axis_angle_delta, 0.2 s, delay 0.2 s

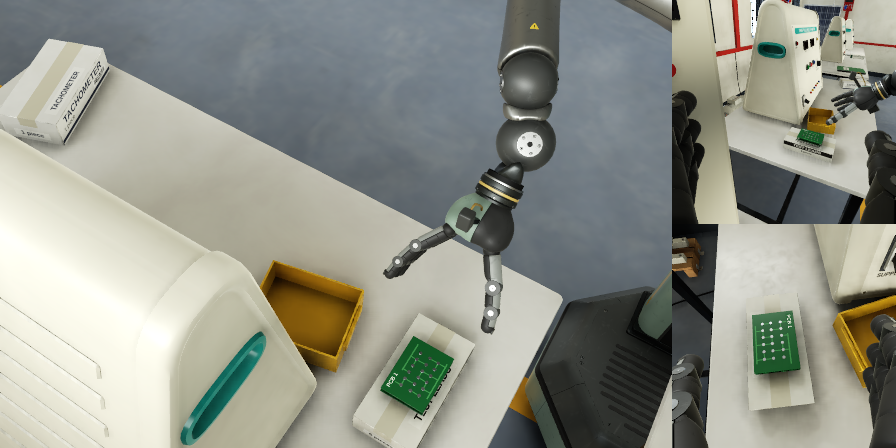R 483 -452 907, 73 -4 -69, -5 -100 0, 126, tips 0 -75 145, 23 74 147, 0 74 147, -23 74 147. L 504 19 1113, 37 -92 -7, -93 -37 -2, 126, tips 0 76 145, 23 -74 147, 0 -74 147, -23 -74 147. Camera 987 -334 1755, -50 -29 -81, -54 84 3

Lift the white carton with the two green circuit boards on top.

right position: 0.8 0.8 -4.5; rotation: 0.00 0.82 0.58 2.5
left position: 0.0 0.0 0.0; rotation: -0.58 -0.71 -0.40 0.1
